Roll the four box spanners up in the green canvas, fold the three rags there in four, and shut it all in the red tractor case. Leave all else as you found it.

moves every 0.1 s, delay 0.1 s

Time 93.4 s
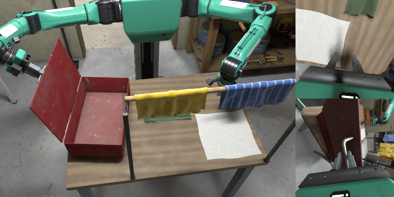C550 R393694439573568498568427498019e354687528 L591749454500600500486499599044e645679530

R486484503
R484483502
R485484502
R490488501
R495492501
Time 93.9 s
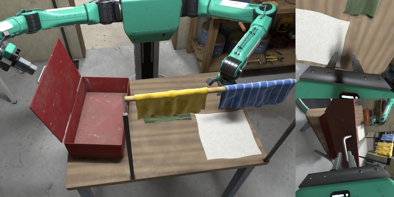C550 R385687440573568498568427498019e355685526 L591749455500600500486500599044e645679530

hold
R500498502
hold
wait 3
R502498502
R503498502
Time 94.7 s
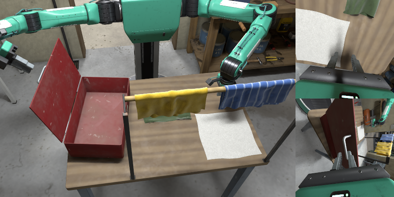C550 R383685440573568498568427498019e355684526 L591749455500600500486500599044e645679530

hold
hold
hold
R501498501e501495500 L501498501
R501494501e502492498 L501495501
R501489502e502489498 L501490501e499492499
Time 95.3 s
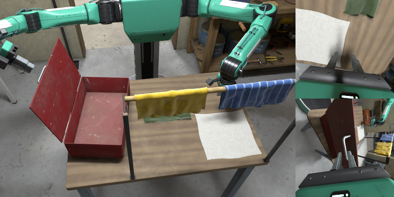C550 R384685440573568498568427498019e355683526 L591749455500600500486499599044e645679530

R501485502e501486498 L501485501e499487498
R501480502e501481498 L501480501e499481498
R501477502e502478497 L501478502e499479498
R501473501e503477496 L500474502e499478499
R501472501e503476495 L500473501e499478499
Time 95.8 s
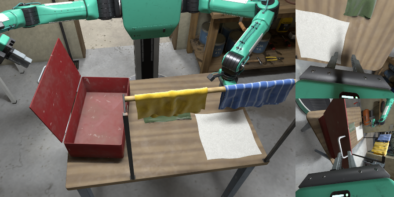C550 R384677440573568498568427498019e355675526 L591741455500600500486500599044e645671530

R501476501e502477497 L501476501e499479498
R501476502e501477498 L501477501e499478498
R501476502e501477498 L501477501e499478498
R501476502e501476498 L501477501e499478498
R501475501e502476497 L501476502e499477498
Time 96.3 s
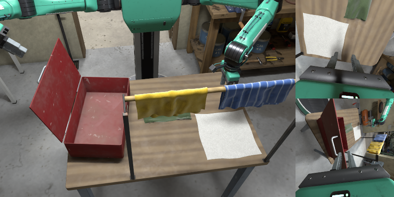C550 R384664440573568498568427498019e356663526 L591727454500600500486500599044e645659530

R502475501e502476497 L501476502e499477499
R502477501e501477498 L501478501e499479498
R501477502e501477498 L501478501e499479498
R501477502e501477498 L501477501e498478498
R501476502e502478497 L501476501e498478498
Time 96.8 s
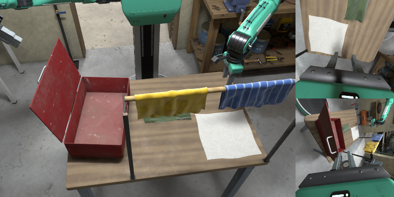C550 R384651440573568498568427498019e356650526 L591715454500600500486500599044e645647530

R501478502e502479497 L501479501e499480498
R501479501e502479497 L501479501e499480498
R501478501e501478497 L501479502e499480498
R502477502e502477497 L501477502e499479498
R502478502e501479498 L501479502e499480498
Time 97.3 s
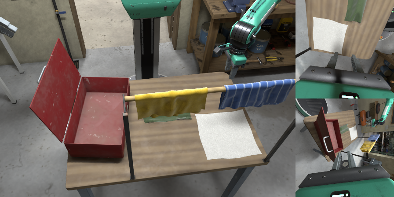C550 R383640440573568498568427498019e356639525 L591704454500600500486500599044e645635530

R501477502e502478497 L501478501e498479498
R501479501e502479497 L500480501e498481498
R501480502e502481497 L500481501e499483498
R501480502e501481497 L501481501e499483498
R501481502e501480498 L502482501e499481498
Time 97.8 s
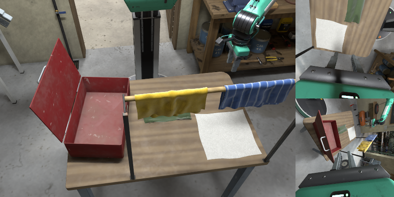C550 R384629440573568498568427498019e356628526 L591693454500600500486500599044e645624530

R502485502e500481499 L501485502e499482497
R502489502e500486499 L501489502e498487497
R501494501 L501494501499500500500
L501498501
hold
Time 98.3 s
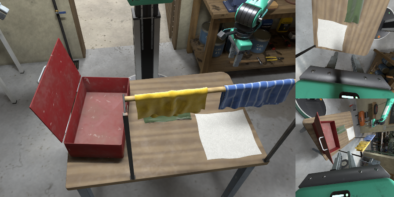C550 R384623440573568498568427498019e355621526 L591687455500600500486500599044e645617530

hold
hold
hold
B503504500
R501498502 B510515500
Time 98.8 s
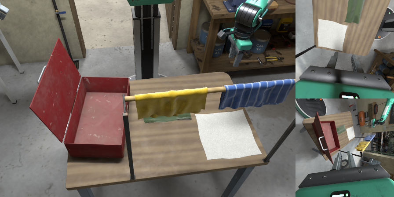C550 R384623440573568498568427498019e355621526 L591687454500600500486500599044e645617530

B519527500
B527537500
B532545500
B533547500
B531545500
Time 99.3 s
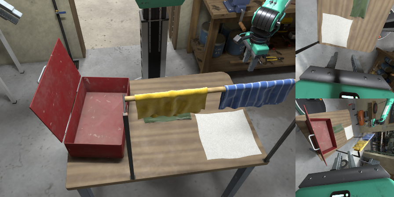C550 R401623431573568498568427498019e372620517 L608687446500600500486500599044e662617522

B527539500
B520528499
B511516500
hold
hold
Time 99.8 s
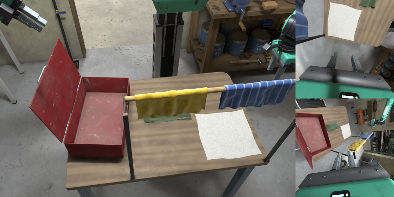C550 R421622421573568498568427498019e391621509 L628687436499600500486500599044e681616512

hold
hold
hold
hold
hold
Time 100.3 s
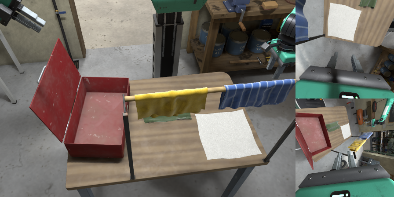C550 R419623422573568498568427498019e391621508 L627687436500600500486500599044e681617512

hold
hold
hold
R506502503501501501500 L501502501
R513505505502502503500 L501506501
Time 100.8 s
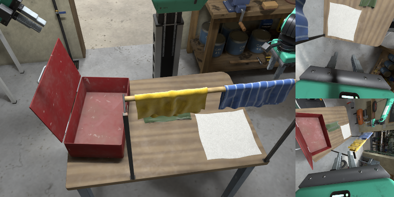C550 R419623422573568498568427498019e391621508 L627686436500600500486500599044e681617512

R521510508504504506500 L501511502
R528515511506506508500 L500514503
R535520514508507510500 L500519503
R540523515509509511500 L500522502
R542524515509510512500 L500523502
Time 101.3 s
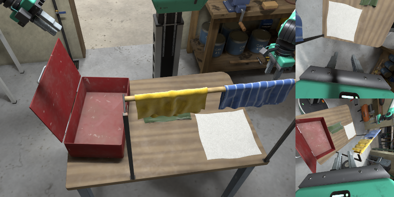C550 R431630426565576499575436486019e389623512 L627693437500600500486500599044e681620511

R542524516508510512500 L500523502e497509494
R542523516507510511500 L500522502e497506495
R541523516507511511500e504494493 L499522503
R541523515506512512500e507491488 L499522503
R541523515506512512500e508491486 L499522502
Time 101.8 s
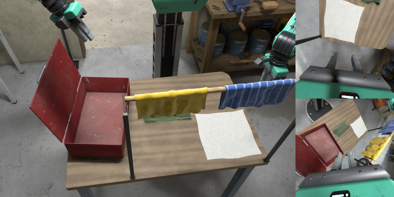C550 R453643433546589501582457463019e389623512 L626706437500600500486500599044e680624509

R542524515506512512500e511491481 L500523502
R541524515505512512500e514488478 L499523502
R540525515504513512500 L499523502
R538526515504513511505 L499522502
R535529514503513509500 L500522503
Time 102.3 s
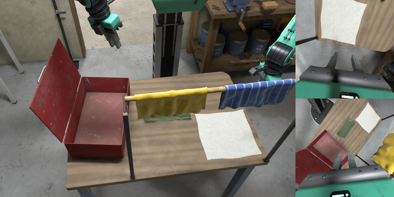C550 R475657441525597502578481441019e394618503 L625718438500600500486500599044e679629507

R532533513502512507510 L499522503
R528538511502512505500 L499522502
R525542510501512503507e516502479 L498522501
R524543510501512502500e515503480 L498522502500500499500
R523543510501512502506e519507477 L498521501
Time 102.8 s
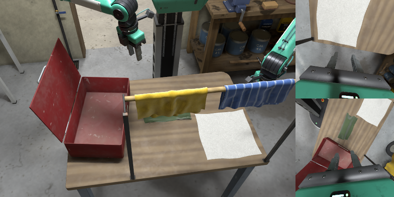C550 R491676446513599502565493424037e403617491 L625731438500600500486500599044e678636505

R523543510501512503500e521508475 L499520499
R524544510500512503507e524508474 L499519498
R524543509500511503500 L498518497
R523543510500511502507 L498517496
R523543510500512502500 L498517496
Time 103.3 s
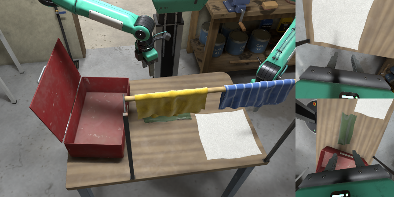C550 R504700451508600501547498412050e414620479 L624742437500600500486500599044e674641502

R523543510500512503507 L498516496e490509491
R524543509500512503500 L498516496
R523543509500512502505e535520477 L499515496
R522543509499511502500 L498513497
R519541508499510502500 L499510498
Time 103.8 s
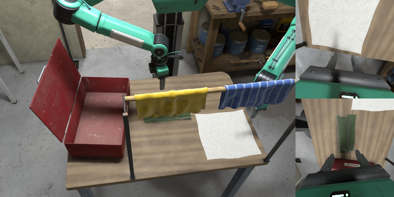C550 R516724456503600501526500403069e431630466 L623751435500600500486500599044e670646498

R515540507500507501500 L499506499
R510538504500505501500 L499502499
R504536502
R501534502499501500503e510520497
R500529501e509517498
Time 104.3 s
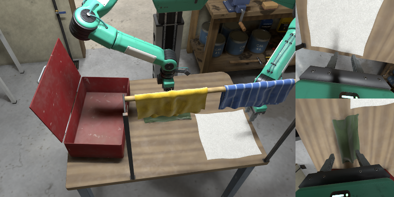C550 R523745458499600501514501401069e443644460 L623755434500600500486500599044e669648497

R500525501e507516499
R500518501e505513500
R499511501e503508500
R499504500
hold
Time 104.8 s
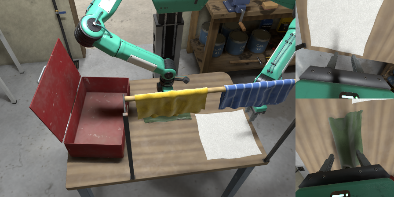C550 R523757459499600500514500401072e446651460 L623754434500600500486500599044e669649497

hold
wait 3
R498500501
hold
hold
hold
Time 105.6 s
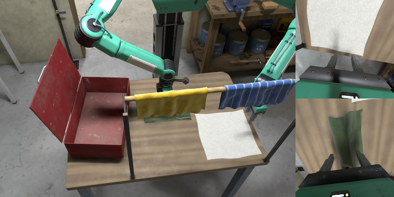C550 R523758458500600500514500401072e446651460 L623754434500600500486500599044e669649497

R500501501
R500504501
R499509502
R499513502
R500515502
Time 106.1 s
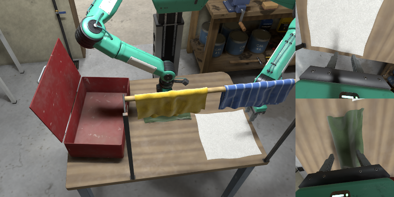C550 R523761459499600500514500401072e446653460 L623754434500600500486500599044e669649497

R500515502
R499513502
R499512502
R500511501
R500509500
